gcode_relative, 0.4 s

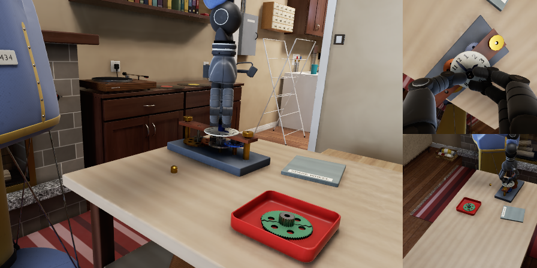R 768 -49 98, 0 0 -100, 12 -99 0, 6, tips 0 -17 159, 15 14 161, -15 8 160. Camera 845 -823 278, -15 95 -26, 98 17 4

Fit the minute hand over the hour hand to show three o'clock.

G91 G1 X0.0 Y0.0 Z0.0 A0.0 B0.0 C0.0 S2.8
M100 (thumb) 0.0 -1.1 0.6
M100 (index) 0.0 2.5 0.8
